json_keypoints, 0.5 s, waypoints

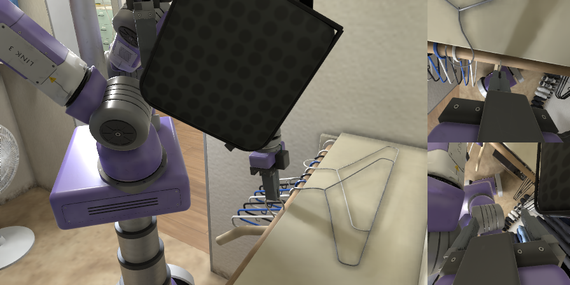R 94 -230 1335, 0 0 -100, 0 -100 0, 94. L 347 -188 968, 11 -11 -99, -71 -70 0, 4. Camera 86 -827 1458, 17 88 -45, 98 -21 -4
{"right": {"points": [93.8, -230.3, 1454.8, 93.8, -173.3, 1334.8, 93.8, -287.3, 1334.8]}, "left": {"points": [334.0, -174.4, 1086.2, 338.8, -196.5, 967.7, 355.5, -179.9, 967.7]}}

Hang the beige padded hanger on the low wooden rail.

{"right": {"points": [93.4, -230.5, 1454.8, 93.4, -173.5, 1334.8, 93.4, -287.5, 1334.8]}, "left": {"points": [337.0, -177.8, 1082.6, 343.1, -198.7, 964.2, 357.3, -184.6, 964.1]}}
